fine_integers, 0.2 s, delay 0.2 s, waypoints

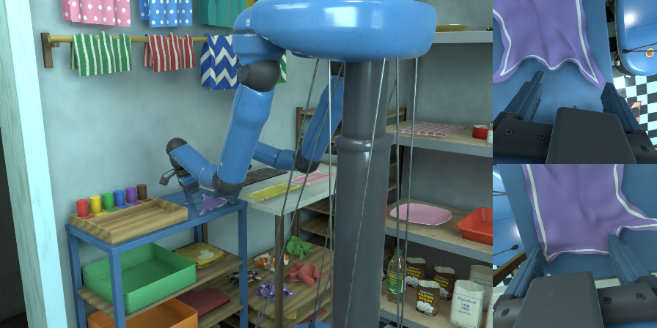R 527 -84 746, 0 25 -97, 100 0 0, 89. L 516 84 763, -10 -24 -97, -93 37 0, 81. Base. Camera -752 1151 1323, 66 -71 -24, -73 -68 -1
52702,-8376,74606,-20863,-20875,-2647,8887,51576,8402,76291,16332,-24141,2092,8103,0,0,0

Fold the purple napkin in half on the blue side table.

52698,-8651,73985,-20903,-20841,-2583,8900,51317,7789,76184,14529,-25081,1939,7705,12,33,2
